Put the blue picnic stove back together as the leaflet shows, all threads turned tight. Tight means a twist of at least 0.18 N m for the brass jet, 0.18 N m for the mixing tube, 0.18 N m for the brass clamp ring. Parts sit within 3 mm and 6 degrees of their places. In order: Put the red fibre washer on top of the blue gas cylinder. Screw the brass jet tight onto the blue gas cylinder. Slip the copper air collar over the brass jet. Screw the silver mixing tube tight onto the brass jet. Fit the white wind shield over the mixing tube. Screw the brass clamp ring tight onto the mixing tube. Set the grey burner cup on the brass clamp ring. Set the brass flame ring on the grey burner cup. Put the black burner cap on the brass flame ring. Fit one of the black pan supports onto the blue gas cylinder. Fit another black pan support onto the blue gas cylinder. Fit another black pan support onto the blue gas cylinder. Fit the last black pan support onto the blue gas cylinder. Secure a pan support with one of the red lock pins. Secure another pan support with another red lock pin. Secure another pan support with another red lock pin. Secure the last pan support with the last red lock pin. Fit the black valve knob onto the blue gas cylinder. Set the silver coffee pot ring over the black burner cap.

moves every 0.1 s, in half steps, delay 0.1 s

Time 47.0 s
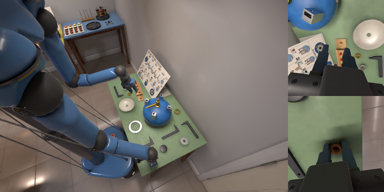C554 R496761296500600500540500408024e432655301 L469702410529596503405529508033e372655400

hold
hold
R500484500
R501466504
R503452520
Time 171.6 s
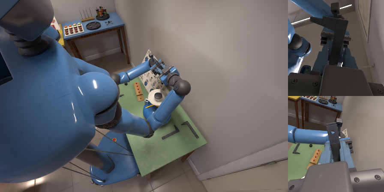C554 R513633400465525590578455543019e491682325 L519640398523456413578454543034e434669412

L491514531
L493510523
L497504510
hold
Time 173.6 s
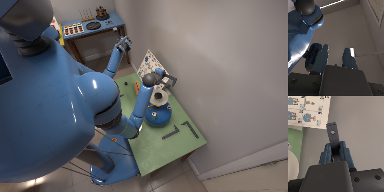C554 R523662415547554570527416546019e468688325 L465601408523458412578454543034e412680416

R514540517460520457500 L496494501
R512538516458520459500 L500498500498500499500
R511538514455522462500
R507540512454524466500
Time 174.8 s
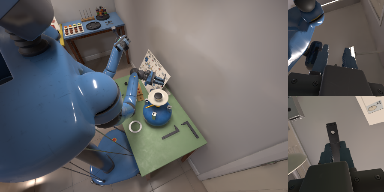C554 R526692421593526475529487595019e462677354 L464600409523456413578455543034e411680417

R494522477478516498500
R496510484490508499500
hold
hold
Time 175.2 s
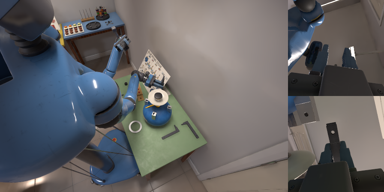C554 R525696417591519462539500592019e463672361 L464600409523456413578455543034e411680417

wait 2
R500500500
R498500493
R495502482
R492502471498500499500
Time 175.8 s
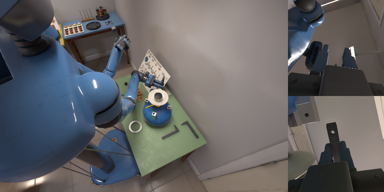C554 R525697417590520462539500592019e463673360 L464600409523456413578455543034e411680417

R492502464
R492502464
R494502471
R495504482
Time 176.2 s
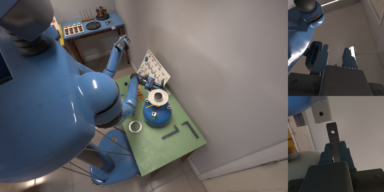C554 R523697409591519462538500592019e461678353 L464600409523456413578455543034e411680417

R498508493
R498510499
R500510500
R500508500
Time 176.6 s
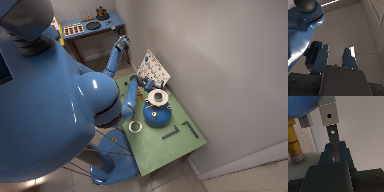C554 R522699407590519462539500592019e461679350 L464600409523456413578455543034e411680417

hold
hold
hold
R500512500
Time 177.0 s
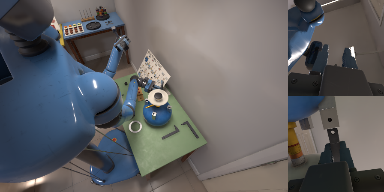C554 R522701407590519462539500592019e461679351 L464600409523456413578455543034e411680417

R500526500
R498528499
R499524498500500500510
R501514498
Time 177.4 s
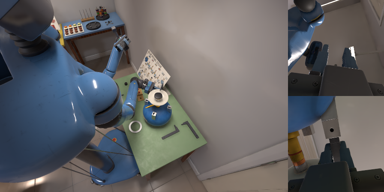C554 R522706407591519462539500592019e461678351 L464600409523456413578455543034e411680417

hold
hold
hold
hold
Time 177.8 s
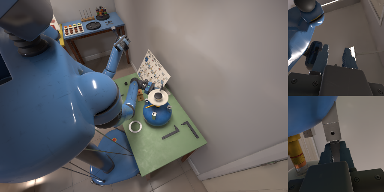C554 R522706407591519462539500592019e461678352 L464600409523456413578455543034e411680417

hold
hold
R496498501
R481496507
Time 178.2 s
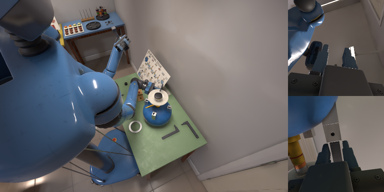C554 R522707407591519462539500592029e461678352 L464600409523456413578455543034e411680417

R471490514502500499500
R471478529511502499500
R482466541523504498500
R509452548538506497500 L500500500
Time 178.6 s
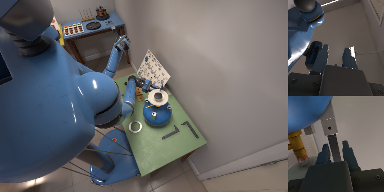C554 R517703412590521462539494592029e460677355 L464600409523456413578455543034e411680417

R537442550551510496503
R555440541557514496500
R565444527557514496500
R569450514557516498500
